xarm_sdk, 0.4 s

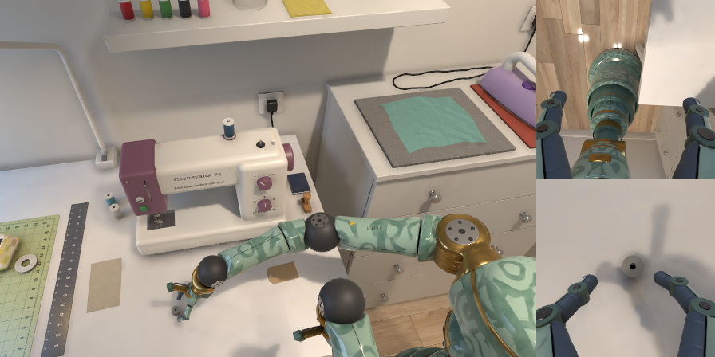R 636 -264 33, 55 0 -84, -1 -100 0, 42, tips 0 -27 96, 0 26 96. L 354 -53 222, 0 0 -100, 0 -100 0, 83, tips 0 50 96, 0 -49 97. Camera 508 168 922, -13 -67 -73, -98 19 0
right.set_servo_cartesian([636.0, -263.7, 33.3, -179.8, -33.1, -0.8])
right.set_gripper_position(427)
right.move_thumb(0.0, -26.7, 96.1)
right.move_index(0.0, 26.0, 96.4)
left.set_servo_cartesian([354.1, -53.0, 221.6, -179.9, 0.1, -0.1])
left.set_gripper_position(850)
left.move_thumb(0.0, 49.7, 96.4)
left.move_index(0.0, -49.3, 96.7)

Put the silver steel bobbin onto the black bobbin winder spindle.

right.set_servo_cartesian([640.7, -271.2, 31.8, -179.9, -33.1, -0.7])
right.set_gripper_position(432)
right.move_thumb(0.0, -26.9, 96.1)
right.move_index(0.0, 26.4, 96.4)
left.set_servo_cartesian([354.2, -52.9, 221.4, -179.9, 0.2, -0.1])
